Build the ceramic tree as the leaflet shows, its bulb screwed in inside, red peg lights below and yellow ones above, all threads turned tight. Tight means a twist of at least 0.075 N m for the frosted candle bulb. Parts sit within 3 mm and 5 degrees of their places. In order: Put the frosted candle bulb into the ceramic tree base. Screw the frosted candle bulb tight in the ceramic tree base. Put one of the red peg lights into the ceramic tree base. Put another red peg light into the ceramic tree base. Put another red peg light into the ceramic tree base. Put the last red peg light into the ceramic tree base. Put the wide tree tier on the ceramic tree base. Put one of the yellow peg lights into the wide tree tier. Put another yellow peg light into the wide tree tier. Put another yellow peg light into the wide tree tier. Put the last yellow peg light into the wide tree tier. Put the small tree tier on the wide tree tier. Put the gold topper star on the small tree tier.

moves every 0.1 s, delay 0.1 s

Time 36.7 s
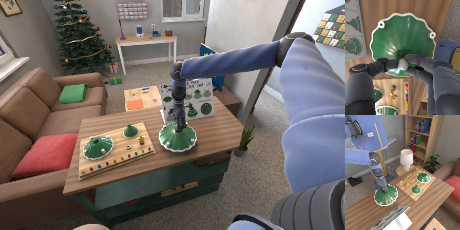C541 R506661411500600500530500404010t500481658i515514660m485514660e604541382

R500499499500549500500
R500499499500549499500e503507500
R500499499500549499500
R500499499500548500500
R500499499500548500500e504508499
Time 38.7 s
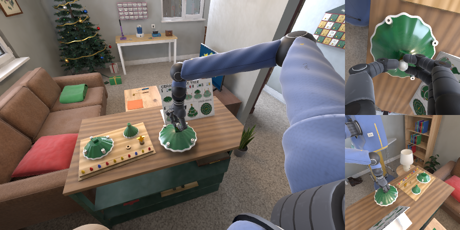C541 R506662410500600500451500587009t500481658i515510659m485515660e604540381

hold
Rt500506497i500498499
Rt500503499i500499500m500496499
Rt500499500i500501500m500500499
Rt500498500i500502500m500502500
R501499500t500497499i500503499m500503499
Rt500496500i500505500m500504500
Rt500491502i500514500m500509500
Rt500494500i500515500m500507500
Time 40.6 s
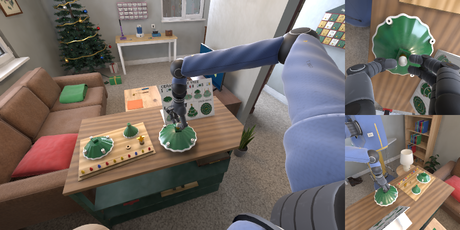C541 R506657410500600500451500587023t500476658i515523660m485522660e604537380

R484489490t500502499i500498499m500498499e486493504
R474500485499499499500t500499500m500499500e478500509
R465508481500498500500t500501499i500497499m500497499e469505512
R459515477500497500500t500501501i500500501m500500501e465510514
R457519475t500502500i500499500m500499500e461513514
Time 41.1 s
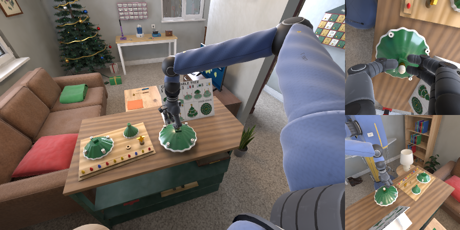C541 R495653404500600500450500586019t500478658i515519659m485519660e595531383

R457522475500498500500t500500501i500501501m500501501e460513513
R458525476500497500500e460516512
R460526477e461520511
R462527478500498501500e463521509
R469526482e472525507
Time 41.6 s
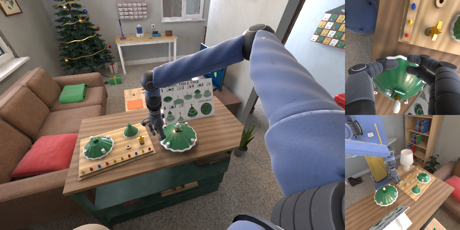C541 R473666392501600500446501584018t500479658i515519660m485519660e572538390

R478524486501499501500e480528504
R488520492
R496516496
R498506499
hold
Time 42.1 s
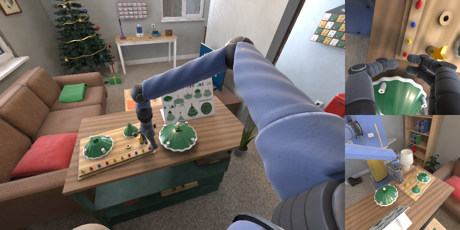C541 R463678386500600500445500583018t500479658i515519660m485519660e561548393

hold
hold
R497508499e496505501
R496517499e491511501
R496520499
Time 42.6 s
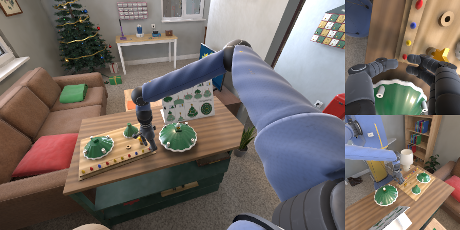C541 R462683386500600500445500583018t500479658i515519660m485519660e560551393

R498518499
R500512499
R500507499
R500503499
hold
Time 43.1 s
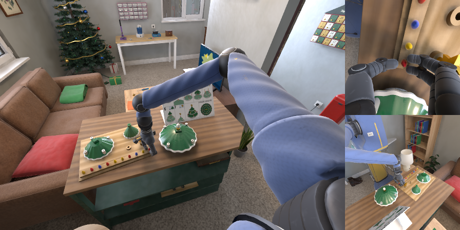C541 R462691386500600500445500583018t500479658i515519660m485519660e558557393

hold
Rt500504500i500496500m500496500
Rt500505500i500495500m500495500
Rt500505500i500495500m500495500
Rt500504500i500495500m500495500
Rt500503500i500495500m500495500
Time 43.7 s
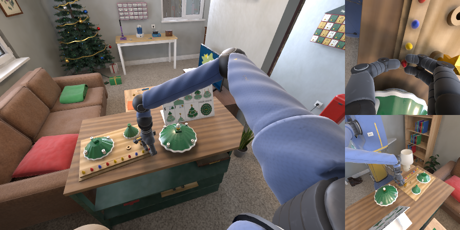C541 R462691386500600500445500583009t500483658i515515660m485515660e558557393

Rt500503500i500495500m500495500
Rt500504500i500495500m500495500
Rt500500499i500499499m500499499
Rt500501498i500499498m500499498
Rt500502498i500498498m500498498
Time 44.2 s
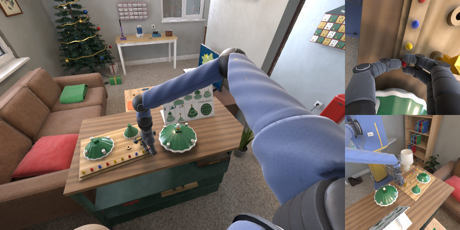C541 R462691386500600500445500583002t500486659i515510660m485511661e558557393

hold
Rt500503499m500497499
Ri500498499
R499495498
R499492499t500503499
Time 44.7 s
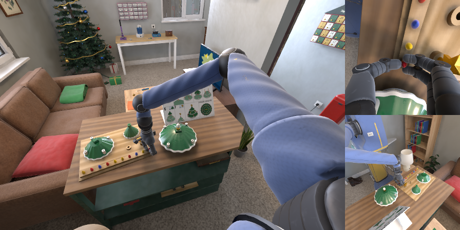C541 R462691386500600500445500583001t500486658i515510659m485510660e558557393

R500489499i500497499m500497499
R500486499
R499484499e502489500
R499484499
R499489498
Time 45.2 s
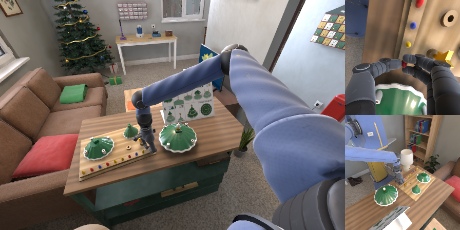C541 R462685386500600500445500583001t500486658i515509659m485510660e559554393

hold
hold
hold
hold
R502492504500494500500
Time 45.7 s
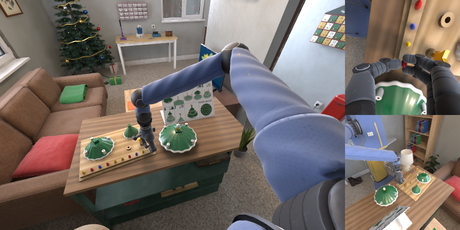C541 R462684386500600500445500583001t500486658i515509659m485510660e559552393

R505486510500486500500
R509482517500478500500
R511482521500473500500e509482497
R513483524500469500500e511481497
R513483525500467500500e511482497
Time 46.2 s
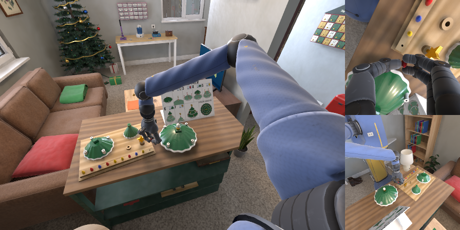C541 R466675395500600500419500558001t500486658i515509659m485510660e563544392

R514483526500467500500e510483497
R514485526500467499500e508485497
R514484527500466499500e506485497
R513485526500466500500e507483496
R513486525500466500500e507483496
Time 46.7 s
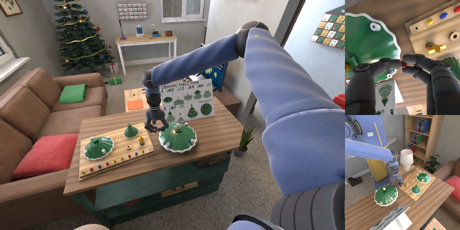C541 R474668409500600500400500499001t500486658i515509659m485510660e569535390

R514486526501466500500e504487497
R514487526501467500500e503487497
R513489525500468500500e503489497
R511492520500473500500e505504500
R508494516501479499500e507509501
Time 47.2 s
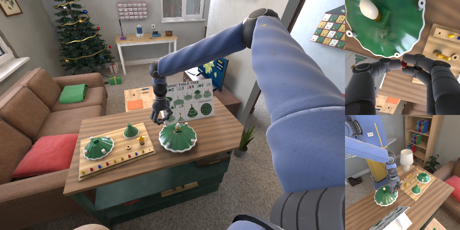C541 R481662424500600500419499442001t500486658i515509659m485510660e572526388

R505501509501487499500
R502507503500494500500
R500506499
hold
hold
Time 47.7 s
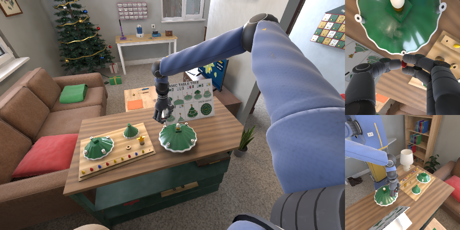C541 R483664427500600500430500429001t500486658i515509659m485510660e573529388

hold
R502506497
R504514496
R504517496
R502514497
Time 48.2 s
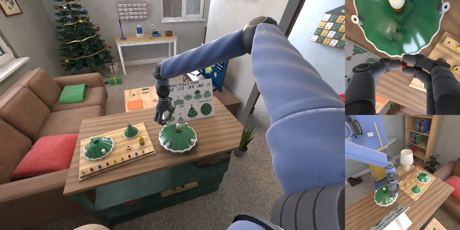C541 R484668426500600500429500429001t500486658i515509659m485510660e574531389

R501511497
R500507498
R499504499
R499503499
hold
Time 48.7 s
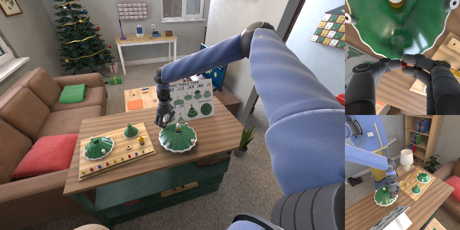C541 R484674426500600500429500429001t500486658i515509659m485510660e574535390

R500500498
hold
hold
R499500499
R499502499
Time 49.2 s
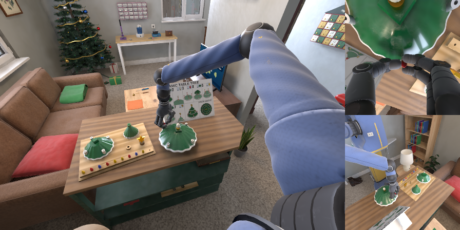C541 R485674426500600500429500429001t500486658i515509659m485510660e574536390

R499502499
R500502499
hold
hold
Rt500501499i500501499m500500499
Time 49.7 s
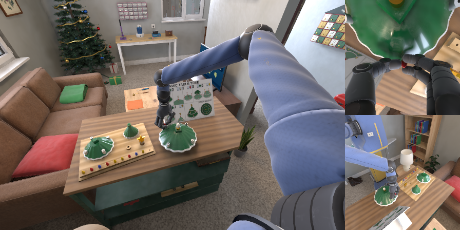C541 R485676426500600500429500429001t500486658i515509659m485510660e573537390

Rt500496500i500506500m500506500
Rt500493501i500510501m500509501
Rt500492501i500510501m500509500
Rt500495501i500508501m500507501
Rt500498500i500503500m500503500
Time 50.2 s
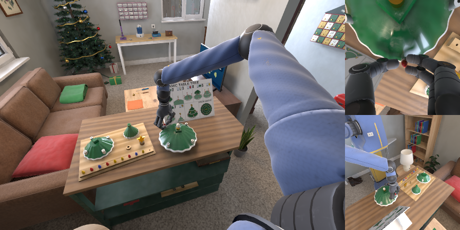C541 R485676426500600500429500429016t500480659i515519660m485518660e573537390

hold
Ri500499500
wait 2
R499492499e497496500
R499484498
R498479497500499500500
R497479496500498500500
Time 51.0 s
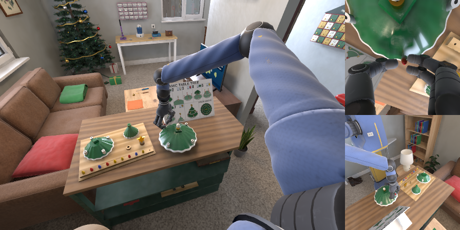C541 R484673426500600500429500429019t500479659i515520660m485520660e573534389

R491483491500495500500
R484489484500490499500
R477493477500486499500e480494502
R472494473500483500500e478491501
R470496470500481500500
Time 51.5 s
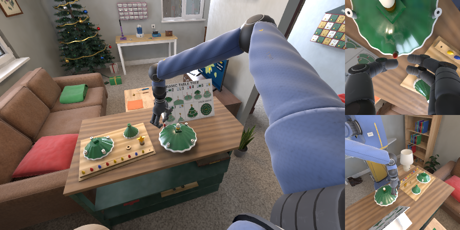C541 R478666420500600500440500420019t500479659i515520660m485520660e570529389

R470497470500481500500
R469499470500481500500
R469500470499481500500
R469501470499481500500e471498501
R469502470500481500500e469497500
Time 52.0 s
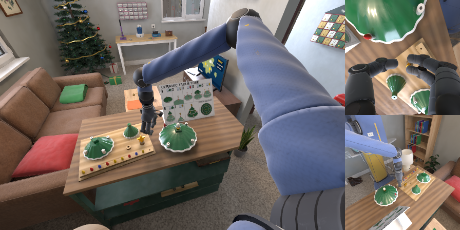C541 R462665405500600500472500404019t500479659i515520660m485520660e556526390

R470503470500481500500e470500500
R469504469500481501500e470503500
R470505470500481501500e470502499
R470507471500481500500e466503498
R470509471500481500500e465506497
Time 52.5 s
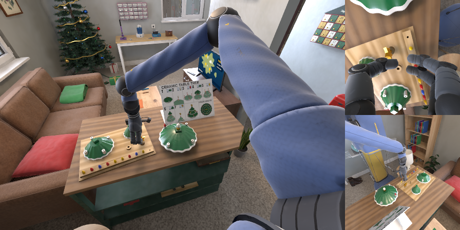C541 R446668389500600500508500400019t500479659i515520660m485520660e539525389

R470511471500482500500e467507497
R474515473499484500500e469510497
R479517479500487500500
R488518487500492501500
R495516495
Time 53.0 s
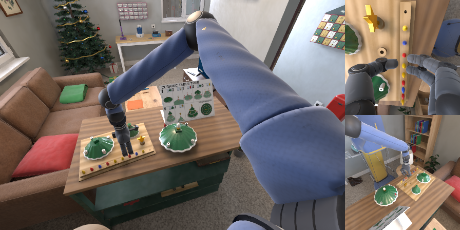C541 R432676375501600500538500408019t500479659i515520660m485520660e521528387

R499509499
hold
hold
hold
R502508500
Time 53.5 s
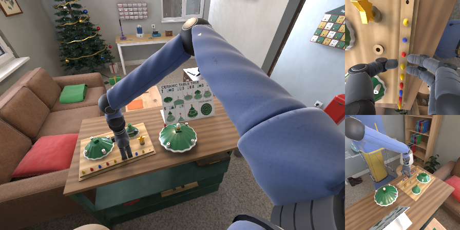C541 R431680374500600500540500408019t500479659i515520660m485520660e519532388

R505517502
R505520501
R502517501
R500513499e494510500
R500508498
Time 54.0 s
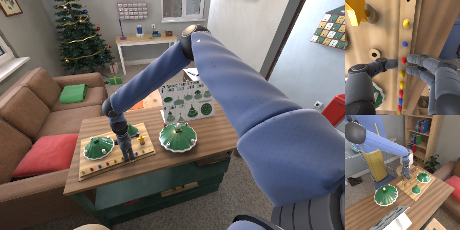C541 R432688375500600500540500408019t500479659i515520660m485520660e519538389

R499502498
R500500499
hold
Rt500505500i500495500m500495500
hold
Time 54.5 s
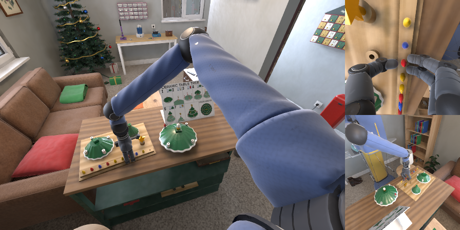C541 R432691375500600500540500408019t500479659i515520660m485520660e518539389

Ri500495500m500495500
Rt500504500i500495500m500495500
Rt500503500i500495500m500495500
Rt500503500i500495500m500495500
Rt500504500i500495500m500495500
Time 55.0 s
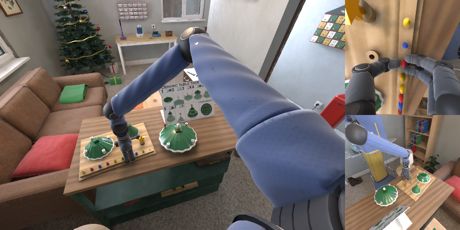C541 R432691375500600500540500408005t500485659i515513660m485513660e518539389

Rt500500499i500499499m500499499
Rt500501498i500499498m500499498
Rt500502498i500498498m500498498
Rt500503498
Ri500497499m500497499
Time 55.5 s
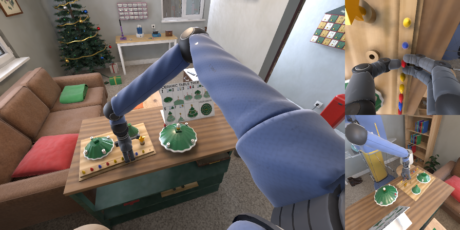C541 R432691375500600500540500408002t500486658i515511660m485511660e518539389

R500497499
R500494499t500503499
R499490499
R499487498
R499485499
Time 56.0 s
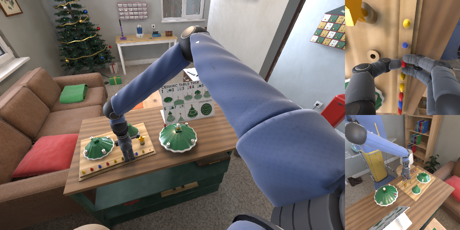C541 R432689375500600500540500408001t500486658i515510660m485510659e519537389

R499484499
R500488499
R500494499
hold
hold
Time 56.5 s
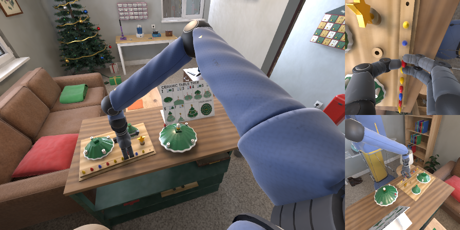C541 R432683375499600500540500408001t500486658i515510660m485510659e520534388

hold
hold
R505490502500499500500
R512481506500498500500
R522475512500496500500e523480500
R530475517500494499500e529478500
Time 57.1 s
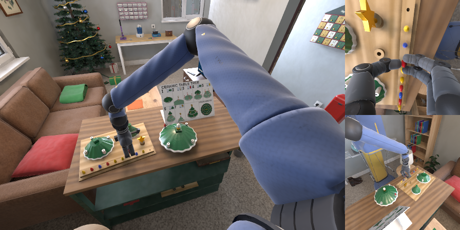C541 R435679377499600500542500409001t500486658i515510660m485510660e524531388

R535473522500494500500e537478500
R537474524500493500500e542482500
R540476524500493499500e551498503
R541478524500493499500
R542479525499492499500
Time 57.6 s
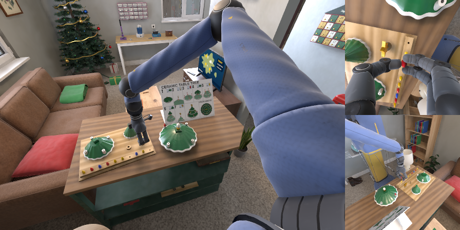C541 R454666389499600500552501415001t500486658i515510660m485510660e546521389

R541479525500492499500e546497497
R541480525500493500500e549506497
R542482525500493500500
R543484526500492499500
R543485526500492499500e542507493
